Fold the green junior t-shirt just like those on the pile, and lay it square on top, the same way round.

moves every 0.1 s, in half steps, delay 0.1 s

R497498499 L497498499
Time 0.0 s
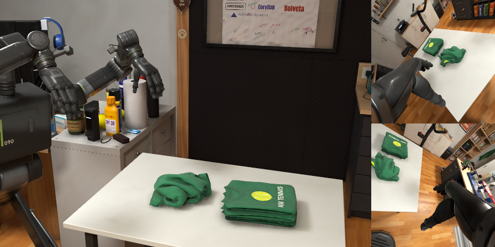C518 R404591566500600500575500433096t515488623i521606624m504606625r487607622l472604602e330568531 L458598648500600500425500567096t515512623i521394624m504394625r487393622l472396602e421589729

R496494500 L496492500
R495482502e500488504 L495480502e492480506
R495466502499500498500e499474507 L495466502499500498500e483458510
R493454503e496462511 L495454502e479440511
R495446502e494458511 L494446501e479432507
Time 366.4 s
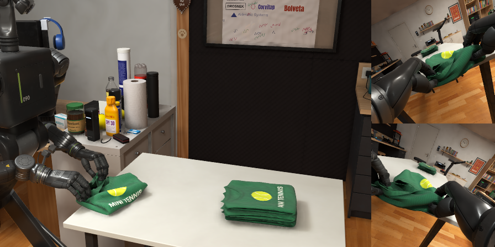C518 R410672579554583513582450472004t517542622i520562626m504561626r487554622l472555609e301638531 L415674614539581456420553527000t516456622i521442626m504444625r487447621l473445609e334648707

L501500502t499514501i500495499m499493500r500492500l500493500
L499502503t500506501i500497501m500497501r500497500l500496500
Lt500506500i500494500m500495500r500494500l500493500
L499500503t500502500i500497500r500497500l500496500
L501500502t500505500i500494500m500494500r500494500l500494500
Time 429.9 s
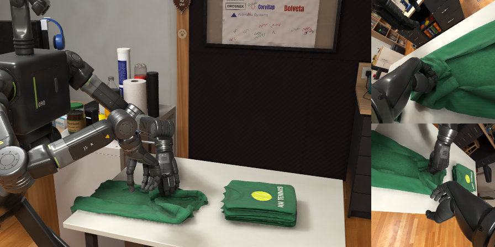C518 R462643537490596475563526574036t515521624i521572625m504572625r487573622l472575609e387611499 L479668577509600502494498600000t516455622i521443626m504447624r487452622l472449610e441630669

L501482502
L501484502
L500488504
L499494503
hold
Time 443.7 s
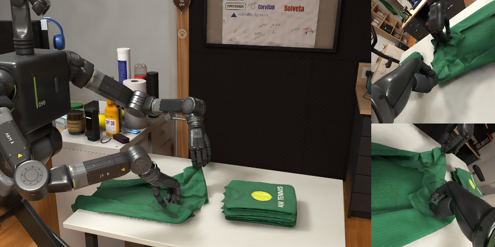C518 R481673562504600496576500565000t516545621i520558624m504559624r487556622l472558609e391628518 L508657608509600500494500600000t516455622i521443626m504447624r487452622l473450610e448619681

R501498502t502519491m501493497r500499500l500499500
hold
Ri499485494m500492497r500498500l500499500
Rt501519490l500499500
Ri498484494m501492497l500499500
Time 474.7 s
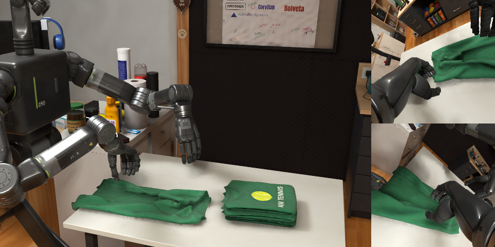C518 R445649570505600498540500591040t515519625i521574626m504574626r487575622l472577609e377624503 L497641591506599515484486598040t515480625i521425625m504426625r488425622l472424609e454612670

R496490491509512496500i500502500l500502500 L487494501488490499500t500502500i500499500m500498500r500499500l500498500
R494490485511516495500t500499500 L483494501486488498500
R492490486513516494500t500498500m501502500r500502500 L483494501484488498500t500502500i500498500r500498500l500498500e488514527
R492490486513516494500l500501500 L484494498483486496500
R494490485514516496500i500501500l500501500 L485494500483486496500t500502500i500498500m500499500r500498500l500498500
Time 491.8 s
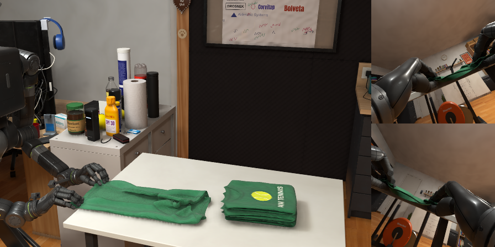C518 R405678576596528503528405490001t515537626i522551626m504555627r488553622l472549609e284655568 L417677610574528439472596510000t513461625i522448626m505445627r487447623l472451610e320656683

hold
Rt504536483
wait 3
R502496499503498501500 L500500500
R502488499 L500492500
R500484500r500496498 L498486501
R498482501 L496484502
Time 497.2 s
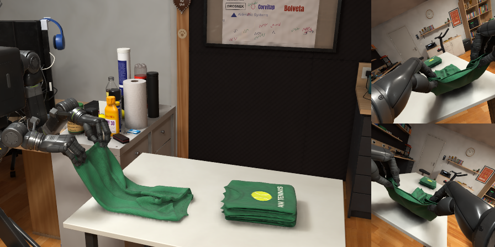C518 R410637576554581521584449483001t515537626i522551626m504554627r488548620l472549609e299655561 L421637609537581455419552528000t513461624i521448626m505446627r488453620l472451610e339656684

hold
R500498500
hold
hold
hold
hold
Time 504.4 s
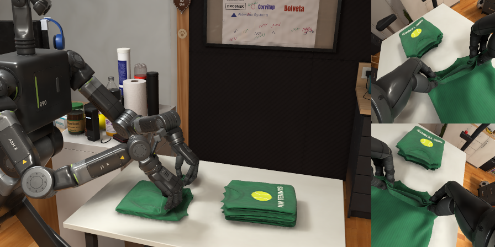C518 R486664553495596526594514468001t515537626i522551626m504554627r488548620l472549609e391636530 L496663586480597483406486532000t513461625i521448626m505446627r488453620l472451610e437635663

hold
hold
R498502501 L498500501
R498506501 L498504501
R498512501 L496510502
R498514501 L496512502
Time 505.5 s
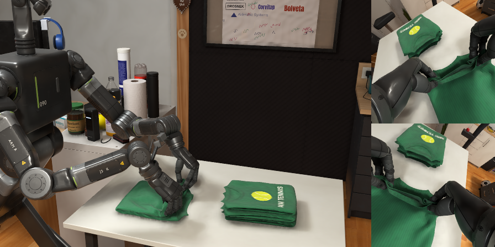C518 R486669553495596527594514468001t515537626i522551626m504554627r488548620l472549609e390637531 L496668586479596483407486532000t513461625i521448626m505446627r488453620l472451610e436636663

R504500498498500495500t501516495i498494497m500495497r500503501l500504500 L502502499498500495500t503489496i500505497m499504497r499495501l499495500
R504500498498500495500t501500498i500507500m500504498r500509501l500509500 L503500501498500495500t502503500i499491501m499495499r500492501l500488500
R501500497498500495500t501503499i501500499m501500499r500504501l500505500 L504498498498500495500t502501500i498498499m500499499r499494501l500494500
R502500499499500494500t501497499i500505498m501504499r500507501l501506500 L504498498499500494500t502507500i499494499m500494499r500491501l501494500
R502498499499500494500i500503499r500503500l500504500 L504498498499500492500t501503500i500499499m500499500r500496500
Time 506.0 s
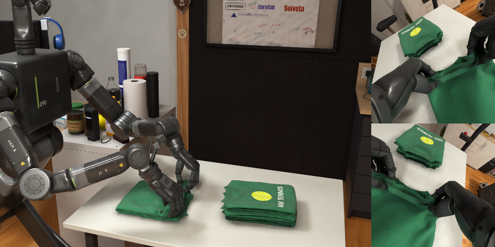C518 R487670552499597525594509468003t515538625i521556626m504556625r488555621l472557609e389638531 L497668585483597481406490533004t515462624i521443626m504443625r487445621l472442610e435637664

R504498498497500493500t500491499i500509499m500508500r500508500l500506500 L502498499497500493500t500507500i500494500m500494500r500492500l500493500
R504498498497500493500t500496500i500503500m500503500r500503500 L502498499498500495500t500503500i500498500m500498500r500497500l500496500
R504498498498500495500t500493500i500506500m500506500r500507500l500507500 L504498498498500495500t500507500i500493500m500493500r500493500l500493500
R504496498498502495500t500497500l500506500 L504498498498500495500t500502500i500498500m500498500r500498500l500498500
R502498499498500495500t500494500i500506500m500507500r500507500l500508500 L502500499498500495500t500506500i500493500m500494500r500494500l500493500
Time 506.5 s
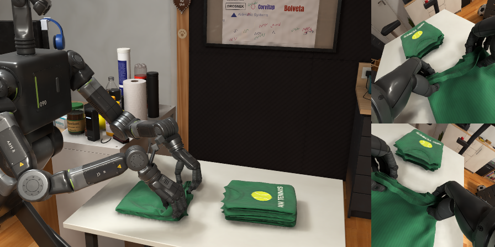C518 R488670552504597523595504468020t515529624i521564625m504564625r488564621l472566609e388639531 L498669585489597479406496533020t515471624i521436625m504436625r488435621l472434610e434638665

R503498501499500494500t500497500i500503500m500503500r500503500l500504500 L502498499498500495500t500502500i500498500m500498500r500498500l500497500
R504498498t500494500i500505500m500505500r500506500l500506500 L502498499t500507500i500494500m500493500r500494500l500493500
R504498498499500498500t500496500m500503500r500503500l500503500 L504498498499498498500t500502500i500498500m500498500r500498500l500498500
R504498498t500494500i500505500m500505500r500506500l500505500 L505498498t500506500i500494500m500494500r500494500l500494500
R504498500t500497500r500503500l500503500 L504496498t500502500i500498500m500498500r500498500l500498500
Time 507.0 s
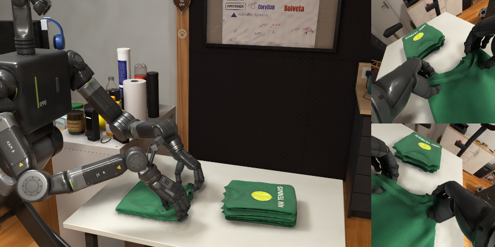C518 R490671551507597522595500467034t515523624i521571625m504571625r488572621l472574609e387639531 L500669584492597478405500532032t515476624i521430625m504430625r487430622l472427610e434638665

R504496500t500495500i500505500m500505500r500505500l500505500 L504496498t500506500i500494500m500494500r500494500l500494500
R504496498i500503500m500503500r500503500l500503500 L504498498t500502500i500498500m500498500r500498500l500499499
R504498498t500495500i500505500m500505500r500505500l500505500 L504498500t500506500i500494500m500494500r500494500l501495499
R504498498i500502500m500503500r500503500l500502500 L504498500t500502500i500498500m500498500r500498500l500498500
R504498498t500495500i500505500m500505500r500505500l500505500 L504498500t500507500i500494500m500494500r500494500l500494500
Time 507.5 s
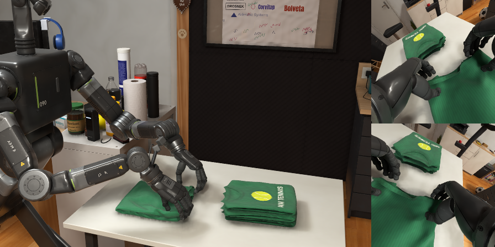C518 R491671551507597522595500467047t515516624i521578625m504578625r488579621l472581610e388639531 L501669584492597478405500532045t515483624i521423625m504423625r487422622l472421609e434638664

R504498498t500497500i500502500m500502500r500502500l500502500 L504498498t500502500i500498500m500499500r500498500l500498500
R504498498t500495500i500505500m500505500r500505500l500505500 L504496498t500506500i500494500m500494500r500494500l501497500
R504498498 L504496498m500496500l501497500
Ll500497500
R500496500 Ll500498500
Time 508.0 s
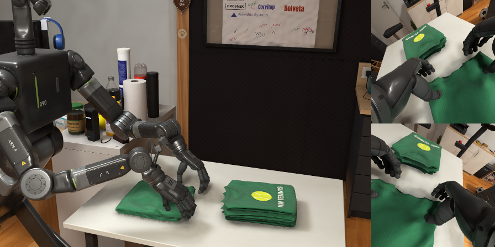C518 R493671550507597522595500467059t515510624i521584625m504584625r488585621l472587610e390638531 L503669583492597478405500532059t515490624i521416625m504416625r487415622l473415609e435637663

hold
Ll500499500
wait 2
R498494501502500499500 L498494501502500499500t500501500i500499500m500499500r500499500l500499500
R497488499504500498500 L498490501503502501500t500502500i500498500m500498500r500498500
R497486499504500498500 L497486499503502501500l500499500
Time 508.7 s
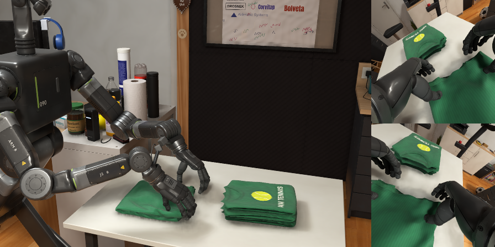C518 R493670551508597523595500467060t515510624i521584625m504585625r488585621l472587610e390638531 L503668583492597479405500532060t515491624i521415625m504415625r487415622l472412609e435637663

R497486499504500498500 L497486499503500501500t500502500m500498500r500498500l500499500
R497486499504500498500 L497486499503500503500i500499500l500499500
R497484499505500498500t500499500i500501500m500501500r500501500l500501500 L498488501505500502500t500502500i500498500m500498500r500498500
R497484499505500498500 L496490502505500502500l500499500
R497486499505500498500t500498500i500502500r500501500 L496492500t500503500i500498500m500498500r500498500l500498499
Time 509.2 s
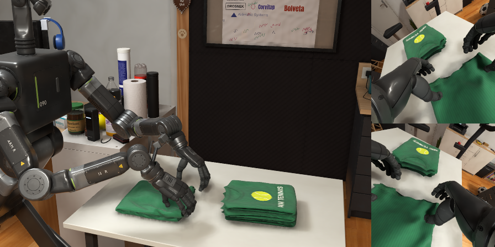C518 R493666550509596527595500467061t515509624i521584625m504585625r488585621l472588610e389638530 L502665584490598482406497533066t515493624i521413625m504413625r487412622l472411609e437635662

R497488497505500498500m500501500r500501500 L496492500505500502500i500498500m500498500
R498490496505500498500t500498500m500502500r500502500l501501500 L496494500508502503500t500503500i500498500m500498500r500498500l500498499
R498490496507500497500i500501500 L496496500509502505500t500503500i500497500m500497500r500497500l500495498
R498490496507500497500i500502500l500501499 L494498501511500504500
R498490495507500497500t501498500m500501500r500501500l500502499 L494498501511500504500t500503500i500497500m500497500r500497500l499494498
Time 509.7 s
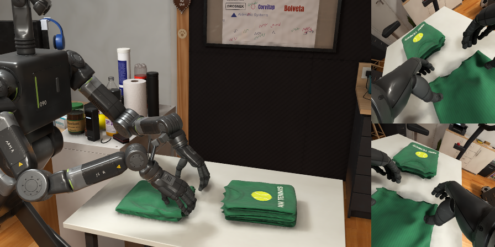C518 R493664549512594533595500467065t514507624i521587625m504587625r487587621l473588610e388638529 L501665584487599489406491533074t515497624i521409626m504409625r487408622l473410609e439633659

R498490495510500498500m500501500r500501500 L494498501511500504500m500497500
R498492496510500498500t500498500i500502500m500502500r500502500l499505499 L494498501511502504500t500503500i500497500m500497500r500497500l499495498
R497494499507500497500 L496498500511502504500
R497496499505500498500 L497500499508500503500l500498499
L498502501t501501500
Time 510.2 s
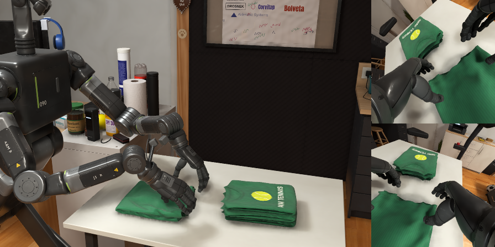C518 R493662548514591540595500467069t515505624i521589625m504589625r487589621l472591608e387638528 L500665584483599498407485532081t514501624i521405626m504405625r487405622l473406607e441630656

L498506501
L499510503
L498512501
L498514501
L498514501
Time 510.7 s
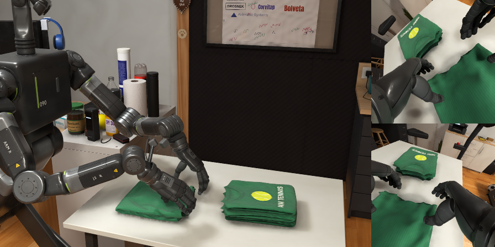C518 R493662548514591540595500467069t515505624i521589625m504589625r487589621l472592608e387638528 L500668584483599498407484532081t515502624i521405626m504405625r487405622l473406607e440631656

L499514503
L498514501
L498516501
L498516501
L498514501
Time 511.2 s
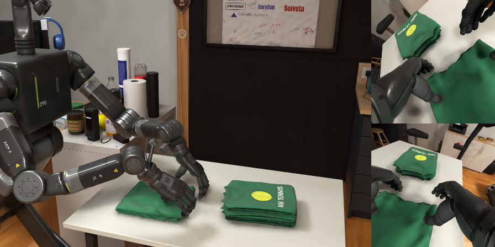C518 R493662548514591540595500467069t515505624i521589625m504589625r487589621l472592608e387638528 L500672584483599499407484532081t515502624i521405626m504405625r487405622l473406607e439632656

hold
hold
L496500502501500502500t500498500i500501500m501501500r500501500l500499500
L495502502t500495500i500502500r500506500l500503501
L493502503502500504500t500487501i500506501m500504500
Lt500481500i499509500m500507500r500505500l500504501
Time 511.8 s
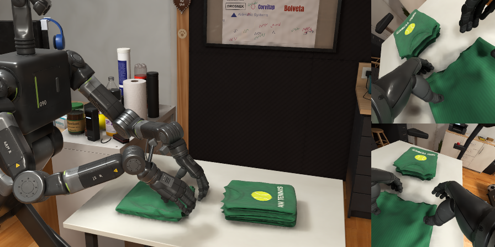C518 R493662548514591540595500467069t515505624i521589625m504589625r487589621l472592608e387638528 L500673584483599499407484532077t515498624i521407626m504406625r487409622l473407608e439633656

L493502503t501479499i499511500m500509500r500504500l500503501
L493500503t500487498i500508499m500508500r500505500l500505501
L493500503501500502500t499513500i501497500m500501501r501500500l500500501
L495498502502500504500t499516500i501498500m500502501r500502500l500502500
L495498502t499517500i500497500m500500501r500500499l500499500
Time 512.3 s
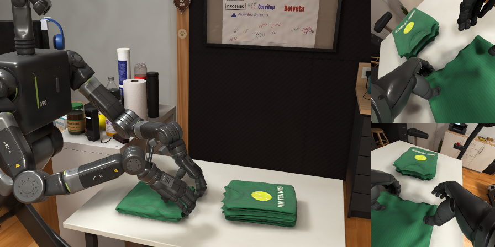C518 R493662548514591540595500467069t515505624i521589625m504589625r487589621l472592608e387638528 L499674584482598500407483532050t515481624i521417626m504415625r487414622l473412609e438633656

L493500503t500502500i500502500m500503501r500503500l500502500
L493500503499500503500t500493500i500501500m500501500r500505500l500505500
L493502505500500504500t501484500i500505500m500502500
L495502504t501477497i499510499m500504499
L495502502502500504500t502473495i499514498m500508499r500504500l500503500
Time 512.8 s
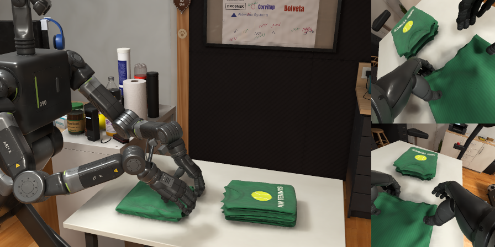C518 R492662548514591540595500467069t515505624i521589625m504589625r487589621l472592608e387638528 L498674585480598500407481532055t515487624i521417626m504417625r488419621l473417609e438633656

L493500503t501482496i500512498m500509499r500507500l500506500
L495498502502500504500t500493499i500506499m500507500r500507500l500507500
L495498502t499504501i500500501m500503500r500503500l500504500
L495498502501500502500t499512503i500496501m500500501l499500500
L495498502501500502500t499516503i500495501m500498501r500498500l500498500
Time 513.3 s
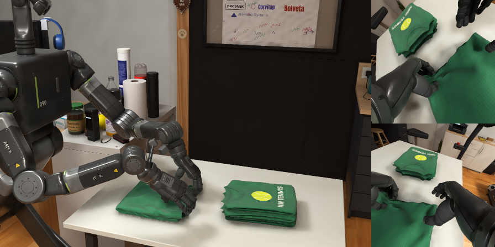C518 R493662548514591540595500467069t515505624i521589625m504589625r487589621l472592608e387638528 L496674585477597501408478532024t516467622i521430625m504427624r488426621l473425609e438633656

L495498502501500502500i500498501m500500501r500500501l500499500
L495500502r500501500l500501500
L493500503t500499500i500502500m500502500r500503500l500503500
Lt500496500m500501500r500506500l500506500
L495502502t500490499i500504499m500501500r500505500
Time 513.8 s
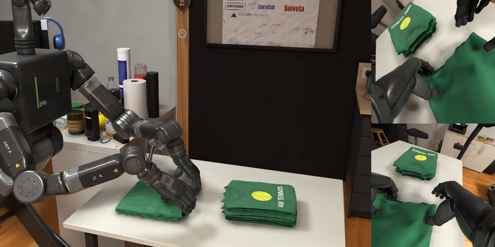C518 R493662548514591540595500467069t515505624i521589625m504589625r487589621l472592608e387638528 L495674586476597501408477532037t515479624i521427625m504427625r488427622l472425609e438633656

L495500502t501486498i500507499m500503500
Lt501490498r500502500l500502500
Lt500496499m500503500r500503500l500503500
Lt499500500r500504500l500504500
Lt499502501
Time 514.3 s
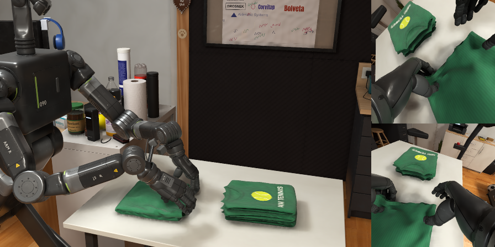C518 R493662548514591540595500467069t515505624i521589625m504589625r487589621l472592608e387638528 L495674586476597502408477532021t516467623i521434625m504430625r488433622l472431609e438634656

Lt499503501i500499500l500502500
Lr500501500
Lr500501500l500501500
Lt500502500
Lt500498500i500502500m500501500
Lt500495499i500503500m500502500
Lt501490497i500505499m500503499
L496500502t501485495i500508498m500505499r500501500l500501500
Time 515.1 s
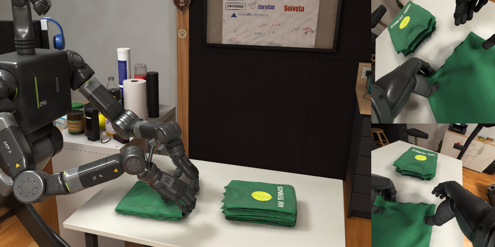C518 R493662548514591540595500467069t515505624i521589625m504589625r487589621l472592608e387638528 L495674586476597502408477532020t515468623i521435625m504432625r488436622l472434609e438634656

L495500502t502481493i500510497m500506498
L493500503i500509498m500505499r500502500l500501500
L493500503t502484494i500511497m500506499r500502500l500502500
Lt502484493r500502500
L495500502t502482492i499513496m500506498r500503500l501503500
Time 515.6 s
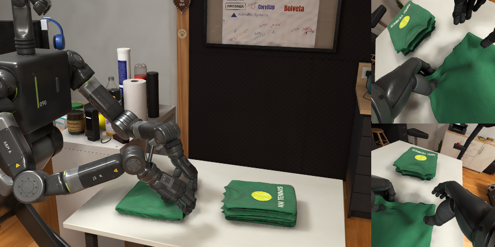C518 R492662548514591540595500467069t515505624i521589625m504589625r487589621l472592608e387638528 L494674586476597501408477532005t517458621i521439624m504437624r488439622l472437609e437634657

L493502503m500507498
L493502503t502482492i499514496r500503500l500502500
L493502503t502481491i499515495m501507497l500502500
L493502503501500502500t502480491m501508497r500503499l500502500
L493502505l500502500
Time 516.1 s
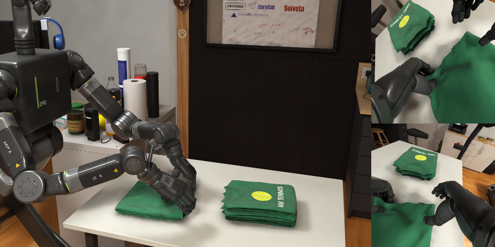C518 R492662548514591540595500467069t515505624i521589625m504589625r487589621l472592608e387638528 L492675586476597502408476532004t517457621i520439625m504438624r487442622l472440609e437635658

hold
Li500516494
L496502502
Lt502480490m500508497
Ll500501500
hold
L498500501498500501500
L498496501499500503500
L498490501498500505500t502479490m501508497r500502500
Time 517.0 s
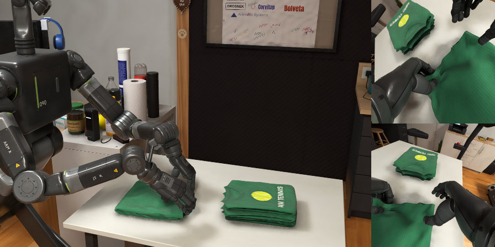C518 R493662548514591540595500467069t515505624i521589625m504589625r487589621l472592608e387638528 L492675587475597501408476532004t517457621i521439625m503438625r487443621l472442609e437635658

L498486501e510492502
L501484502497498503500i499517494m501508497
L501482502498498505500
L500482500496498506500
L500484500496500506500m500508497r500501500l500501500
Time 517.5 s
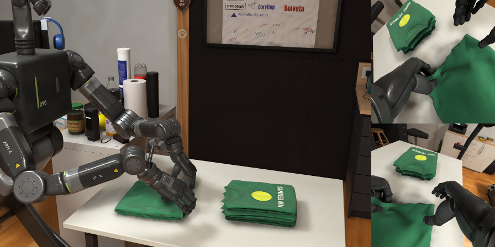C518 R493662548514591540595500467069t515505624i521589625m504589625r487589621l472592608e387638528 L492671587471596499409472531003t517458622i521439625m504440625r487444622l472442609e438633658

L498484501498500505500
L499484503500498504500t502478490
L500488500499498503500
Lt502477489i499518494m501508497r500501500
L498496501
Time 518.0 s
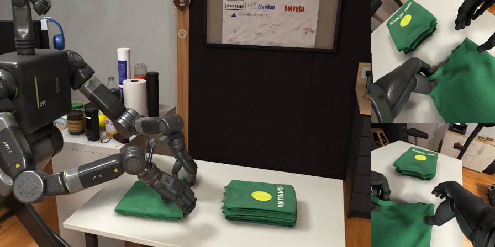C518 R493662548514591540595500467069t515505624i521589625m504589625r487589621l472592608e387638528 L492668587467594497410469531003t517458622i521439625m504440625r487445622l472443609e439632657

Lm501509497r500502500l500501500
Lt502476489i500519493
Lm500509496
Lt502475488l500501500
Rt500499500m500501500r500501500 Lm500510496r500502500
R499498503496500502500 L498496501498500501500
R497498503493500505500t500499500i500501500r500501500l500501500 L496492502496500500500
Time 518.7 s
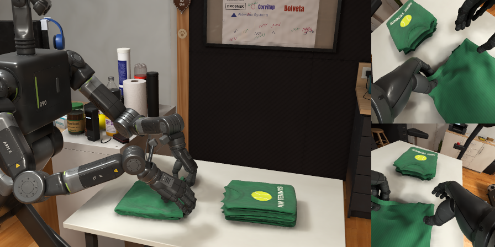C518 R493662548514591540595500467070t515505624i521589625m504589625r487590621l472592608e387638528 L492668587467594497410469531003t516458623i520439626m504440626r487446622l472445609e439632657

R496496506492500508500t500498500m500501500r500501500 L496488502496498500500l500501500
R496496506493500510500i500501500r500501500 L497486503496498500500i500520492
R496498506491498510500t500498500i500502500m500502500r500502500l500501500 L496484502496498500500
R496500506490498513500 L496486502494500501500
R497498508490498513500t500498500i500502500m500502500r500502500l500502499 L496484502494500501500
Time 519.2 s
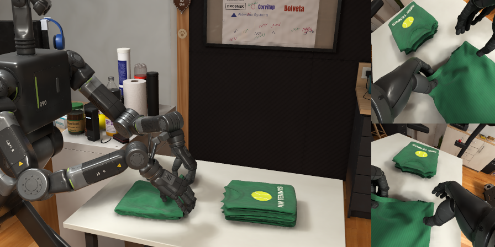C518 R492663549506594533595505468074t515502624i521591625m504591625r487592621l472593608e391636529 L491665587467594493410471531003t517458623i521440626m504441626r487447622l472446609e439633659

R496498506489498514500 L496484502494498501500e506494515
R496496506488498512500t500498500i500502500m500502500r500502500l500502499 L496484502494498501500
R494498507490500511500 L497484503494498501500
R494498507491500510500t500498500i500502500m500502500r500502500 L495484502
R495498504491498510500 L496486502496498500500
